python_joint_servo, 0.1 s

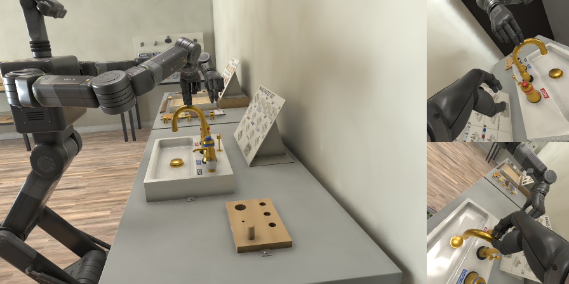R joints 88 29 -70 78 107 -78 -40, 508 -54 283, 0 1 -100, 1 100 1, 5, tips 15 37 124, 24 56 125, 6 57 125, -10 40 66, -21 39 60. L joints 89 29 -85 46 140 -68 -73, 620 125 252, 5 -34 -94, -16 93 -34, 29, tips 15 -25 125, 23 -69 125, 7 -69 125, -10 -40 66, -21 -39 60. Torso joints 340. Base. Camera 506 -1207 519, 7 94 -33, 99 -10 -6
right.servo_j([1.528, 0.498, -1.222, 1.364, 1.874, -1.369, -0.703])
right.gripper.move(0.005)
right.move_thumb(0.015, 0.037, 0.124)
right.move_index(0.024, 0.056, 0.125)
right.move_middle(0.006, 0.057, 0.125)
right.move_ring(-0.010, 0.040, 0.066)
right.move_little(-0.021, 0.039, 0.060)
left.servo_j([1.555, 0.500, -1.492, 0.811, 2.437, -1.193, -1.268])
left.gripper.move(0.029)
left.move_thumb(0.015, -0.025, 0.125)
left.move_index(0.023, -0.069, 0.125)
left.move_middle(0.007, -0.069, 0.125)
left.move_ring(-0.010, -0.040, 0.066)
left.move_little(-0.021, -0.039, 0.060)
torso.move(0.340)
base.move(0.000, 0.000, 0.000)

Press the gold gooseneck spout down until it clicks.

right.servo_j([1.512, 0.502, -1.226, 1.371, 1.865, -1.359, -0.708])
right.move_index(0.024, 0.057, 0.125)
right.move_ring(-0.010, 0.041, 0.066)
left.servo_j([1.554, 0.497, -1.492, 0.805, 2.438, -1.195, -1.269])
left.move_index(0.023, -0.068, 0.125)
left.move_ring(-0.010, -0.041, 0.065)
